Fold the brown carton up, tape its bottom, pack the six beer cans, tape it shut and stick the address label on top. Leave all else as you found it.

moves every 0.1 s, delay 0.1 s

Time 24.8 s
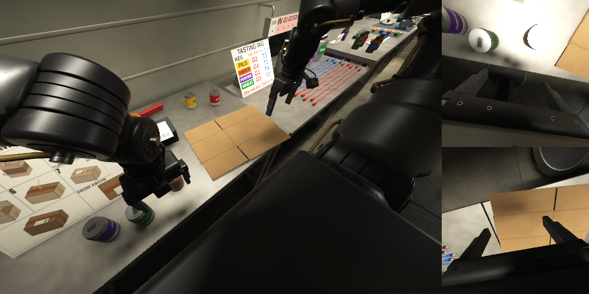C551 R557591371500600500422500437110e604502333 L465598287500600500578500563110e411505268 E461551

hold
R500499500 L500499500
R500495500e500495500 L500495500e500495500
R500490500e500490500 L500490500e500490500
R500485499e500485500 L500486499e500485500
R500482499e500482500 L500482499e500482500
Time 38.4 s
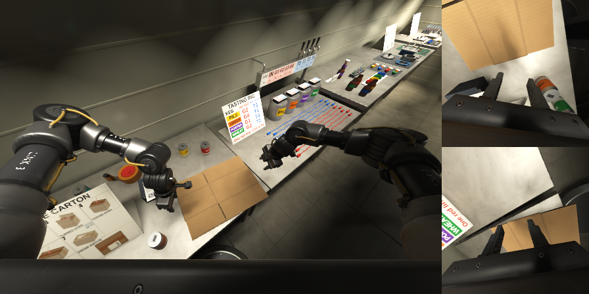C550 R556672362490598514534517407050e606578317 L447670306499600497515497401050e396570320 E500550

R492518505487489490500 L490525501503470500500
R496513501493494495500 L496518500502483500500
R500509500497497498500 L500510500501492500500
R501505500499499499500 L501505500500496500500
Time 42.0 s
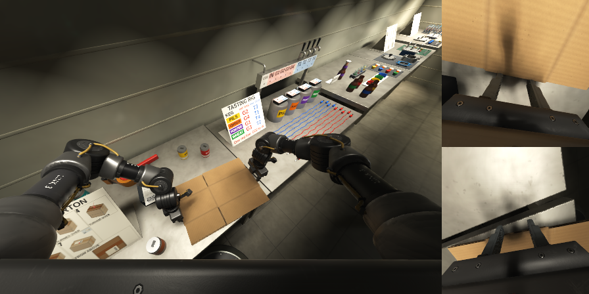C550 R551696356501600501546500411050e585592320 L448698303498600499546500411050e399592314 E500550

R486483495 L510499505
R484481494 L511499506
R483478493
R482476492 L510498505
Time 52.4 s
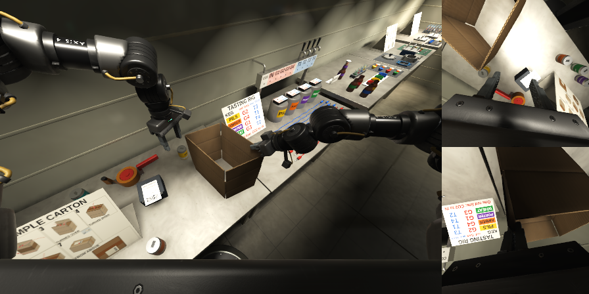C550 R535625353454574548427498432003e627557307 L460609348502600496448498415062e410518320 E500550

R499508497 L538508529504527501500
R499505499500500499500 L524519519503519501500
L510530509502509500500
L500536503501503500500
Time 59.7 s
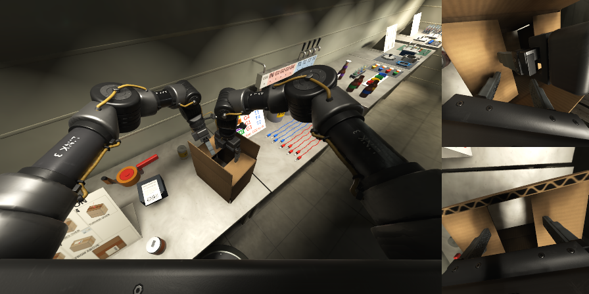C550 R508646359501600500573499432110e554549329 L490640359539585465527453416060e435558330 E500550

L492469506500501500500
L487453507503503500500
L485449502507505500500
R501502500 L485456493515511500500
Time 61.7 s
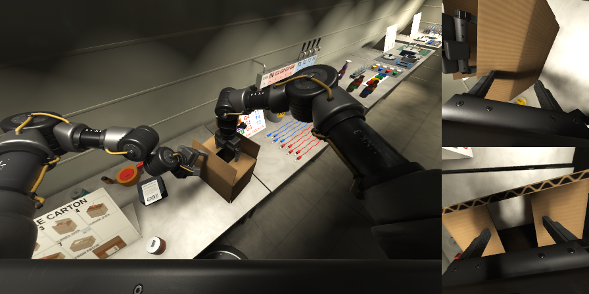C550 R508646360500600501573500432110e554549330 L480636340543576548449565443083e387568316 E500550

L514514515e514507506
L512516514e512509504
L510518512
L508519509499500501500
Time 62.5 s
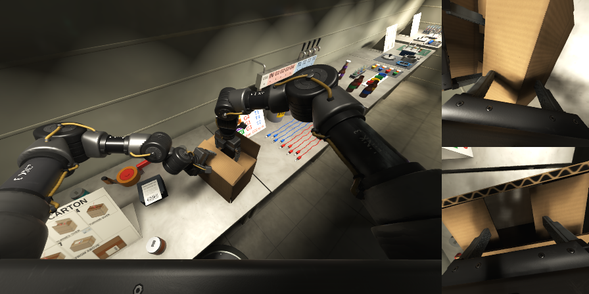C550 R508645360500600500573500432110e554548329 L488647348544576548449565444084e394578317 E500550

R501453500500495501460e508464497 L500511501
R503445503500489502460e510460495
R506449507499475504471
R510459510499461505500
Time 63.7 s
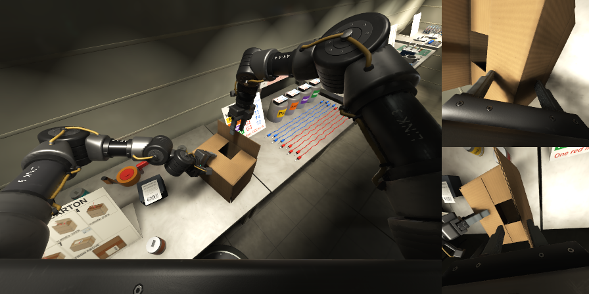C550 R519622371486598486570520568048e560531328 L488650348544576549449566444084e394581316 E500550

R493519492500494501500
R486502485
R483497482
R482501481
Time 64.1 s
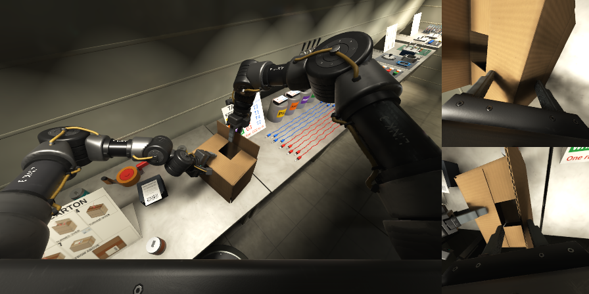C550 R515627366486598485566520572049e560534328 L488650348544575549449566444084e394581316 E500550

R483505482
R484509483
R485513484
R487515485
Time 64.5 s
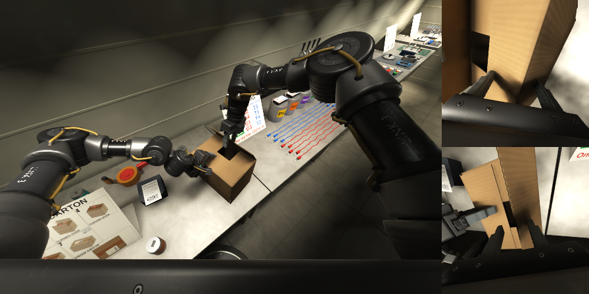C550 R509629360486598486567520572050e560534328 L488650348544576549449566444084e394581316 E500550

R488517487500499499500
R489519489502499498500
R491521491505500495500
R493522493507500493500
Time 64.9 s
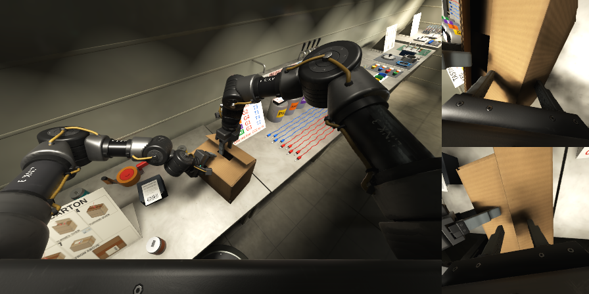C550 R506636356489599489567515573049e558538329 L488650348544576549449565444084e394581316 E500550

R495522495508500492500
R497520497507500494500
R499513499503500497500
hold
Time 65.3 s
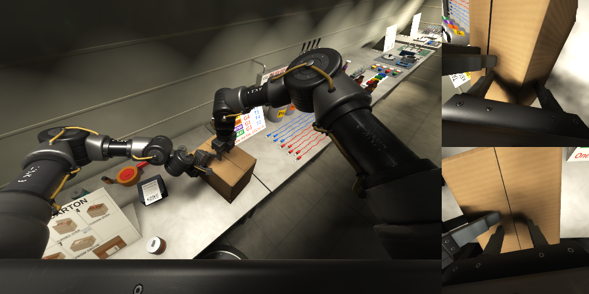C550 R504643355500600501568500574049e550541329 L488650348544576548449565444084e395581317 E500550

R500504500
hold
L499501500499500501490
L497493497499500501490
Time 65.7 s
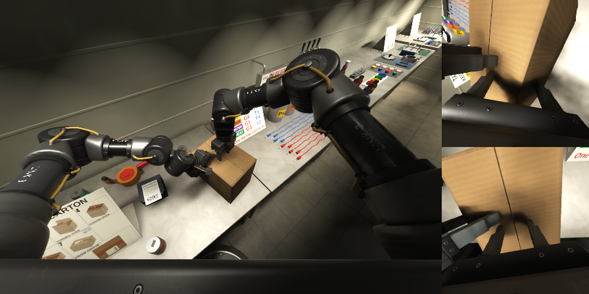C550 R504643355500600500568500574049e550541328 L488650348544576548449565444084e394581317 E500550

R500504500500500500500 L493485494499500500490
L488483491498499499490
L478486489495496498483
L462491491487488491500e463484481
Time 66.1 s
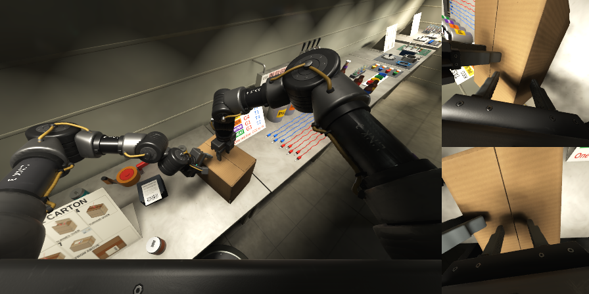C550 R504643355500600500568500574049e550541328 L482644344543577547451564440057e389575315 E500550

L448496496478478485500
L440504503473473483500
L438511510472471484500
L438516514472471487500
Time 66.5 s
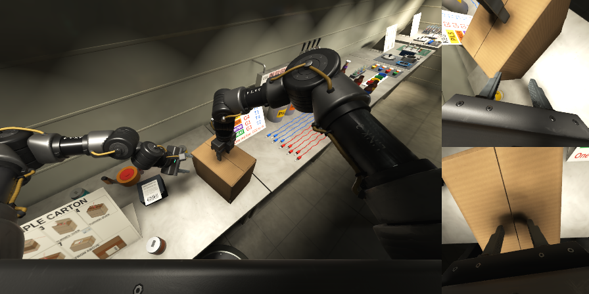C550 R504643355500600500568500574049e550541328 L462644344546581536486547413057e373571305 E500550

L440517516474473491500
L441519517476474494500e487495486
L441520517479476496500e493495493
L441520519482478499500
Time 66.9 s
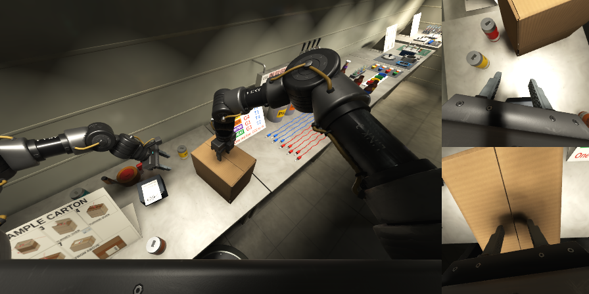C550 R504643354500600500568500574049e550541328 L436652350545586523528511405057e363570294 E500550

L439521519484479502500
L441521520487482504500
L441521520490485506500
L441521521493488508500
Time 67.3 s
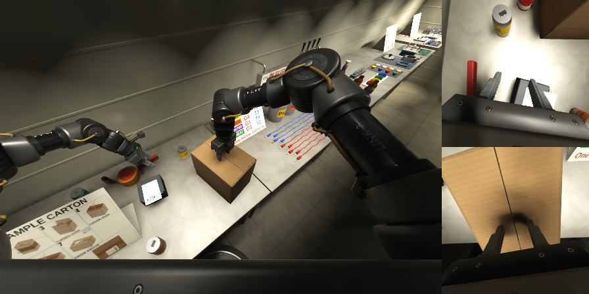C550 R504643354500600500568500574049e550541328 L409660359537591516555492417057e363570295 E500550

L442523521495491510500
L444528521498494512500
L452530519499497512500
L469528513500499509500
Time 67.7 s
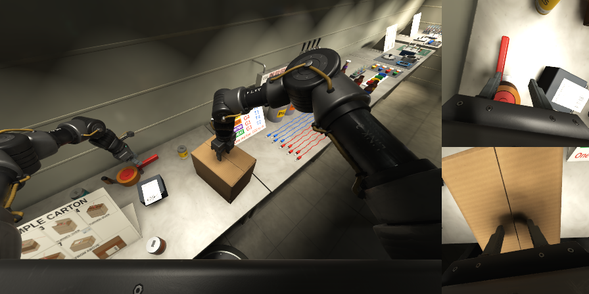C550 R504643354500600500568500574049e550541328 L385671367523596514566495425057e370573302 E500550

L485522507501500506500
L494515503
L498509502500501502500
hold
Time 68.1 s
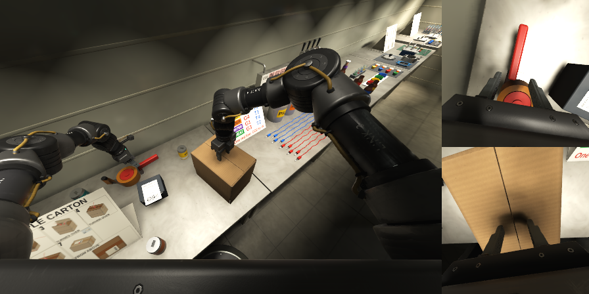C550 R504643355500600500568500574049e550541328 L378679369516598514566500425057e379579307 E500550

hold
hold
L501510502500499500492
L502521504
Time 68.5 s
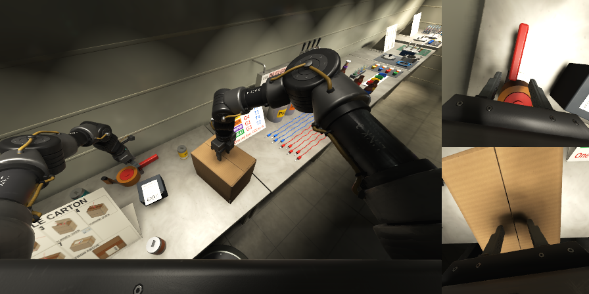C550 R504643355500600500568500574049e550541328 L378680370515598514566500425057e379580307 E500550

L504530505500499500500
L505532506e537529510
L505528505
L503520504500500500492
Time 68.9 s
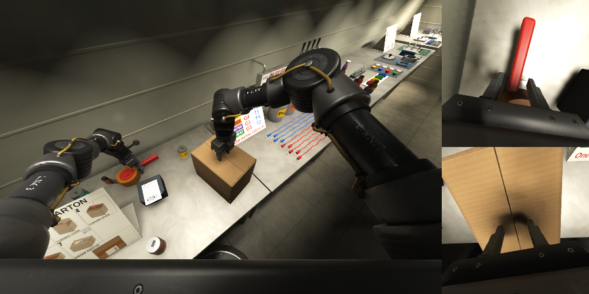C550 R504643354500600500568500574049e550541328 L380692371516598514567500426049e391589311 E500550

L501512503
L501507502501500501460
L500503501501500501460
L500501501500500500472
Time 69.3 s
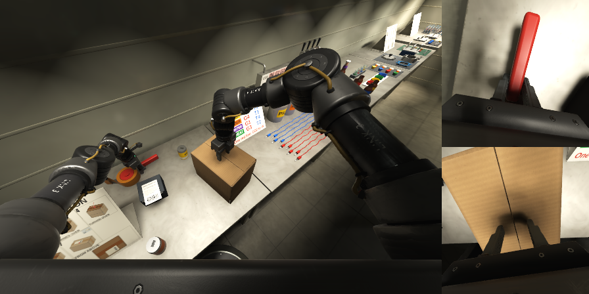C550 R504643355500600500568500574049e550541328 L381696372515598514567500426022e401597312 E500550

hold
L500500500
L500492500500499500500e483484501
L500481500
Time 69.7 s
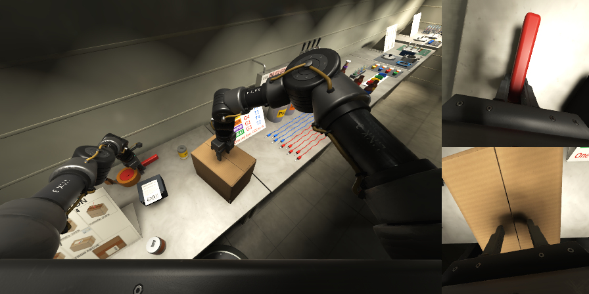C550 R504643354500600500568500574049e550541328 L381696372515598514567500426022e401598312 E500550

L500471500
L503466499
L511456498
L520446497
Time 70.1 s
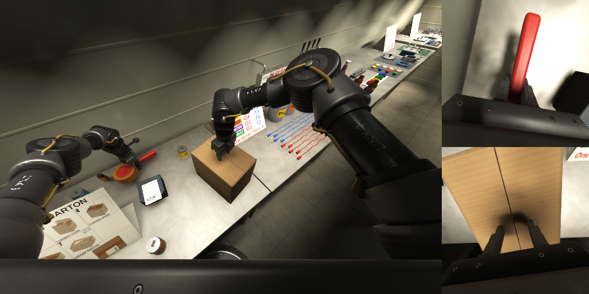C550 R504643354500600500568500574049e550541328 L383681372515598515568501427022e382581308 E500550

L529442494
L536444491e478465491
L543448487499500498500e483470491
L547452484501499495500e484477490
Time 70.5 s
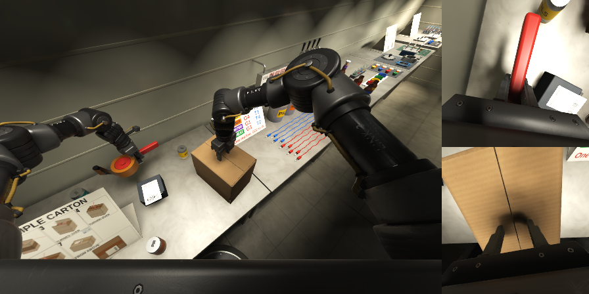C550 R504643355500600500568500574049e550541328 L395660369515598516568501427022e372570304 E500550

L552456482504496486500
L556459480507493476500
L558463476509492470500
L559465473509492466500
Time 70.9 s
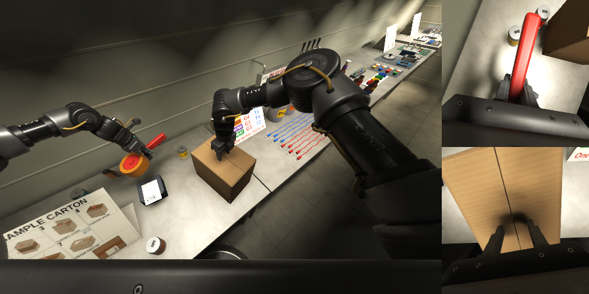C550 R504643354500600500568500574049e550541328 L417642361537589527573490432022e362565294 E500550

L560468471509493464500e477516457
L562470468509494462500e483519461
L562473466508495462500e490525468
L560475464508496462500e498532477
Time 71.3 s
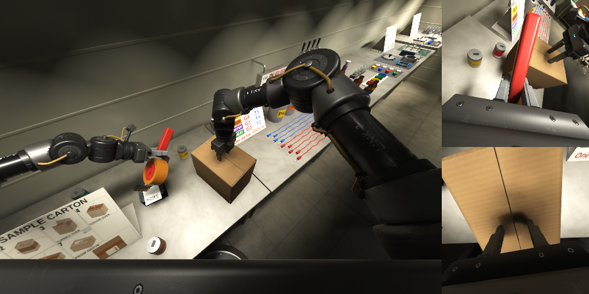C550 R504643355500600500568500574049e550541328 L446627347574549545565459436022e351574273 E500550

L558478462508498463500
L557481461508499464500
L557484461509499466500
L556487462510499470500
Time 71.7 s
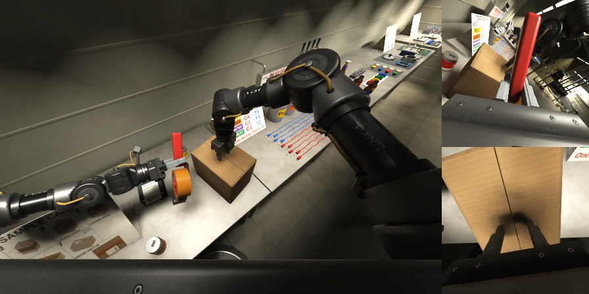C550 R504643354500600500568500574049e550541328 L468620332586506550544442432022e355589269 E500550

L556489463510498475500
L558491465510498479500e554565495
L559493469511496485500e560559495
L561495474512494490500e565552494
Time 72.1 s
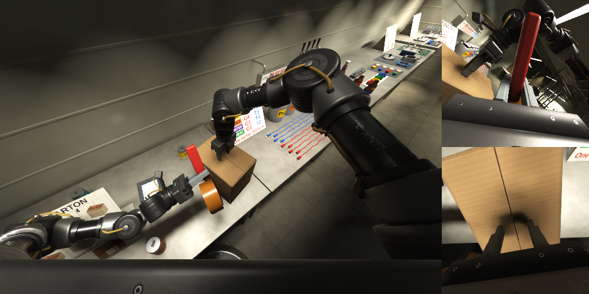C550 R504643355500600500568500574049e550541328 L492615317580469551526442423022e374618267 E500550

L563494481512491497500e568543495
L564493489511488505500e569535498
L564492501510485513500e569526502
L564491512509482520500e573519505
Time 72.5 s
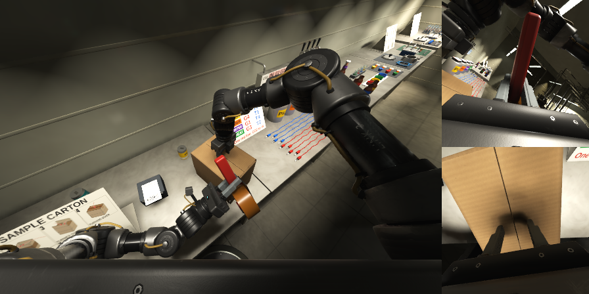C550 R504643355500600500568500574049e550541328 L522612311571460558544461419022e410640265 E500550

L557488525508481526500e571509510
L548487533506482528500e566502514
L528489532503488519500e543496516
L510492525501495509500
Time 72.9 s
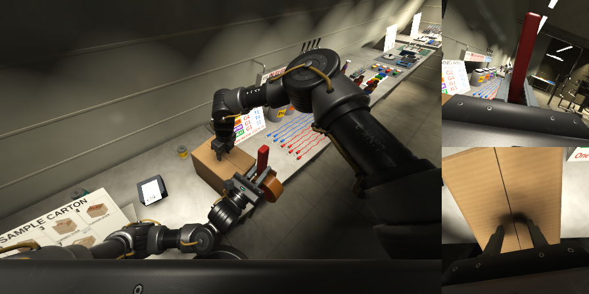C550 R504643355500600500568500574049e550541328 L542607322566477572571489431022e436641270 E500550

L500496517
L499497510500499501500
hold
L500499502
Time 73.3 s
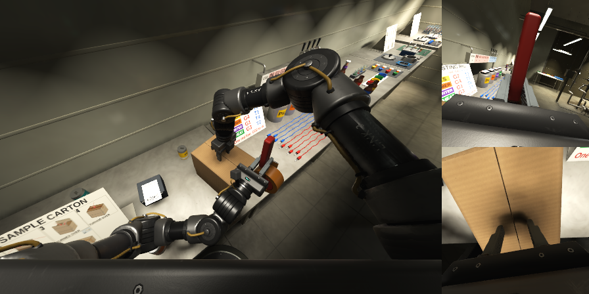C550 R504643354500600500568500574049e550541328 L542606327565479573573492432022e438640273 E500550

hold
hold
hold
hold
R500506500 L495502504
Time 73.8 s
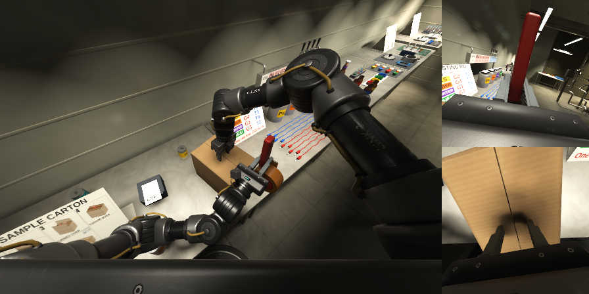C550 R504643354500600500568500574049e550541328 L542606327565479573573492432022e438640273 E500550

R500507500 L489505508
L488504510
L490502510
L491501510
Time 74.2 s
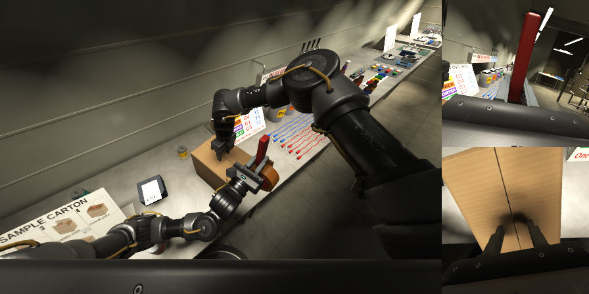C550 R504643355500600500568500574049e550541329 L539608330565479573573492432022e434640275 E500550

L492500509499500499500
L493500507
L495499506501500501500
L496498505
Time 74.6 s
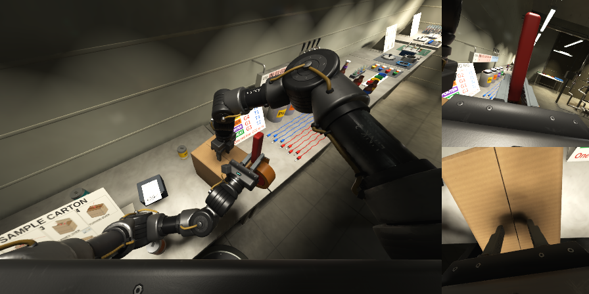C550 R504643355500600501568500574049e550541329 L535608333565479573573489432022e430639276 E500550

L497497504
L497495504
L497492504
L496490505
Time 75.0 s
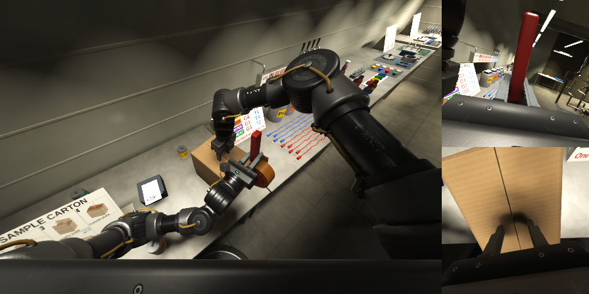C550 R504643355500600501568500574049e550541329 L535607334565479573572489432022e430638277 E500550

L495488506
L495487506e496494512
L495487505
L496487505
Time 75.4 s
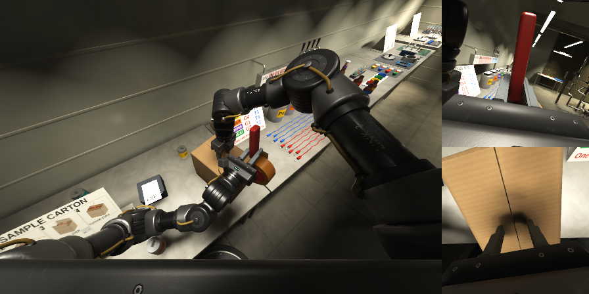C550 R504643355500600501568500574049e550541329 L533601335565479573572489432023e429637280 E500550

L498487504
L501487501
L504488498
L505489496
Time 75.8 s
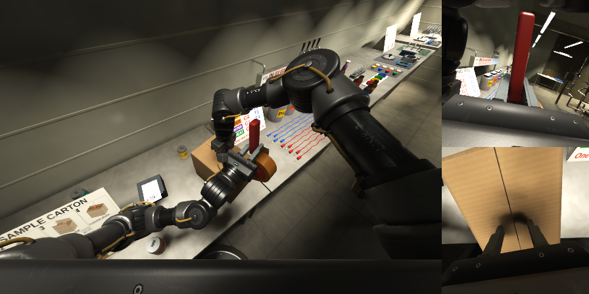C550 R504643355500600500568500574049e550541329 L534596335565479573573490432023e431636282 E500550

L506489496
L502489499
L497491503
L494495506501500501500
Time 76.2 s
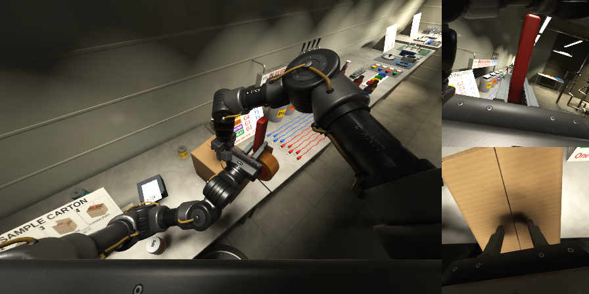C550 R504643355500600500568500574049e550541329 L535592333565479573573491432022e434636282 E500550

L494501507501500501500
L496504505
L498506503
L498505503500500501500
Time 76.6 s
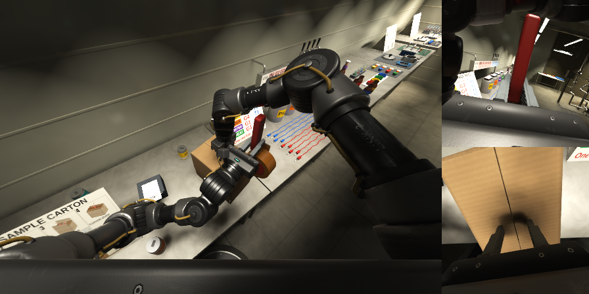C550 R504643355500600500568500574049e550541328 L533592335566479572573493432022e431635284 E500550

L496505506501500502500
L494506509502500502500
R501505501499502500500 L492506510502500503500
R505494502498509500500 L492506509503500504500
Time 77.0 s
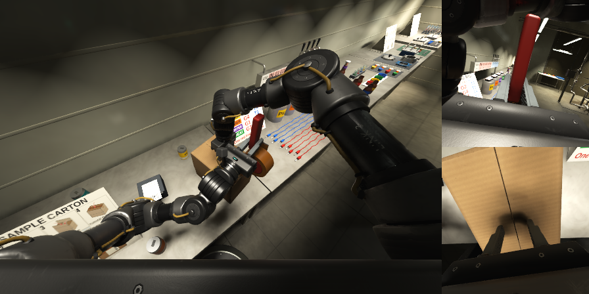C550 R504643355500600501568500574049e550541329 L532592337566478572573496432022e429634285 E500550

R510483503497521500500 L492507509503500505500
R518478505495537500500 L495506506502500503500
R524483506492550500500
R526491507491556500500
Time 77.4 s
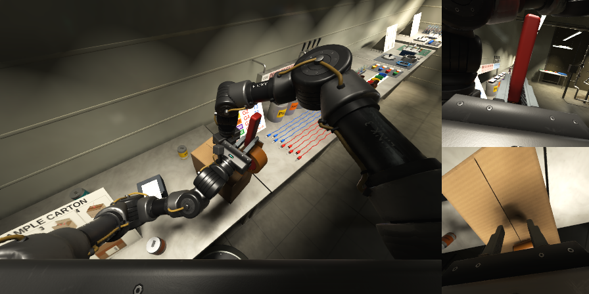C550 R508637355499600496587503550048e556539329 L529592339568478570573504431022e424632287 E500550

R525499507491557499500
R524508507491557499500
R523515508492554500500
R518522506494540500500
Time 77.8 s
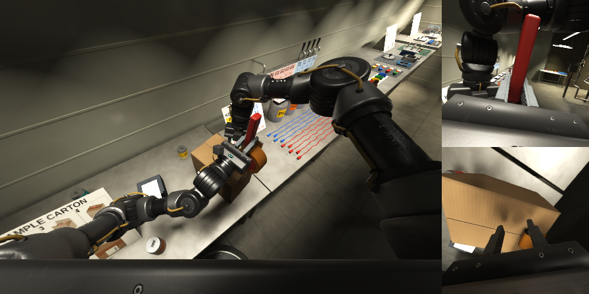C550 R520637359490599486591503459048e572549330 L529592339568479570573505431022e424631288 E500550

R511525504496525500500
R503516502498511500500
hold
hold
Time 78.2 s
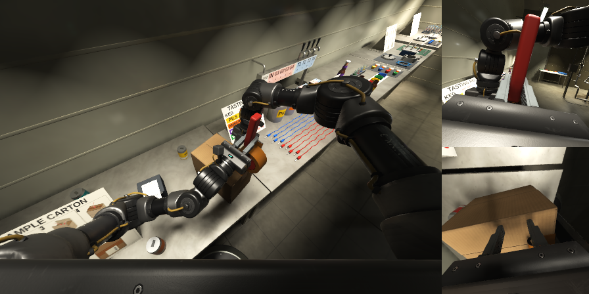C550 R524643361485598485573500432048e574554331 L529593339568478570573505431022e423632288 E500550

hold
R501509501500500500500 L492503509496499497500e492497503
L481502516493499495500e482493505
L474502523492500493500e475491506
